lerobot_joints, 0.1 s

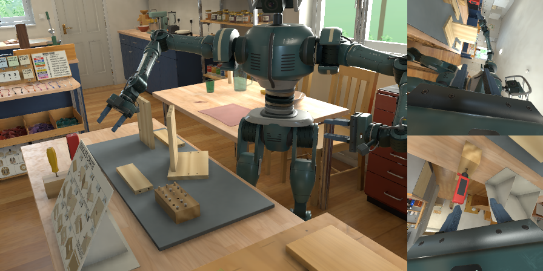R joints 35 100 -62 106 29 -29 52, 450 -586 246, 72 -32 -62, 10 92 -37, 66. L joints 85 54 -114 64 3 97 -29, 449 254 309, -31 -95 -6, -4 -5 100, 36. Torso joints 485. Base. Camera 1597 329 737, -85 -37 -37, -38 92 -5
{"right_j1.pos": 34.6, "right_j2.pos": 100.1, "right_j3.pos": -62.1, "right_j4.pos": 106.4, "right_j5.pos": 29.3, "right_j6.pos": -29.0, "right_j7.pos": 52.1, "right_grip.pos": 60, "left_j1.pos": 84.9, "left_j2.pos": 54.4, "left_j3.pos": -114.4, "left_j4.pos": 64.4, "left_j5.pos": 2.7, "left_j6.pos": 96.9, "left_j7.pos": -29.0, "left_grip.pos": 33, "t1.pos": 485.1, "forward.pos": 0.0, "left.pos": 0.0, "turn_left.pos": 0.0}

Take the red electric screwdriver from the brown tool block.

{"right_j1.pos": 37.0, "right_j2.pos": 94.5, "right_j3.pos": -65.9, "right_j4.pos": 101.3, "right_j5.pos": 22.9, "right_j6.pos": -35.0, "right_j7.pos": 71.1, "right_grip.pos": 60, "left_j1.pos": 84.9, "left_j2.pos": 54.3, "left_j3.pos": -114.4, "left_j4.pos": 64.4, "left_j5.pos": 2.7, "left_j6.pos": 96.9, "left_j7.pos": -29.0, "left_grip.pos": 33, "t1.pos": 485.1, "forward.pos": 0.0, "left.pos": 0.0, "turn_left.pos": 0.0}
